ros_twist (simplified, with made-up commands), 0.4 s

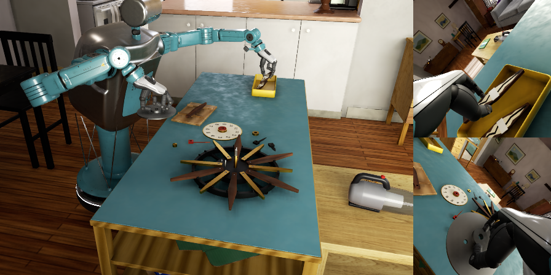R 519 -342 163, 1 0 -100, 91 42 0, 20, tips 17 22 107, 18 69 108, 6 45 62. L 658 503 77, 0 0 -100, -100 1 0, 8, tips 15 -31 124, 15 -63 125, 7 -45 62. Base. Camera 1163 -1270 655, -39 80 -47, 90 44 1

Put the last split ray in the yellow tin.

right_twist: {linear: {x: 0.000, y: 0.000, z: 0.000}, angular: {x: 0.00, y: 0.00, z: 0.00}}
right_gripper: {position: 0.005}
right_thumb: {thumb_x: 0.000, thumb_y: 0.000, thumb_z: 0.000}
right_index: {index_x: 0.000, index_y: 0.000, index_z: 0.000}
right_middle: {middle_x: 0.000, middle_y: 0.000, middle_z: 0.000}
left_twist: {linear: {x: 0.003, y: -0.002, z: -0.080}, angular: {x: 0.00, y: 0.00, z: 0.00}}
left_gripper: {position: 0.000}
left_thumb: {thumb_x: 0.000, thumb_y: 0.000, thumb_z: 0.000}
left_index: {index_x: 0.000, index_y: 0.000, index_z: 0.000}
left_middle: {middle_x: 0.000, middle_y: 0.000, middle_z: 0.000}
cmd_vel: {linear: {x: 0.000, y: 0.000}, angular: {z: 0.000}}
